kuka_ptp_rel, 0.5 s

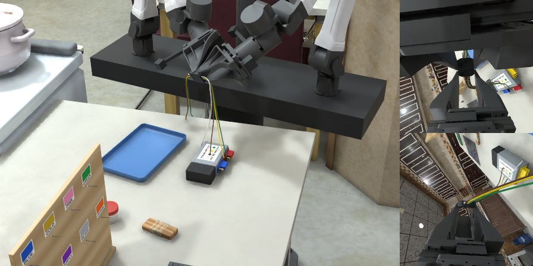R joints 64 8 142 -54 115 -55, 347 49 186, 78 62 -11, -41 37 -84, 32. L joints 24 -17 141 1 72 80, 351 72 194, 60 -59 -54, -40 36 -84, 32. Camera 1589 726 889, -75 -41 -53, -47 88 -2

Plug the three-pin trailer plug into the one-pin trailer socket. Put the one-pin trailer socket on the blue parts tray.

R: GRIP(21.9)
L: PTP_REL {A1 0.05, A2 0.00, A3 0.00, A4 -0.02, A5 0.08, A6 0.02}
L: GRIP(21.9)
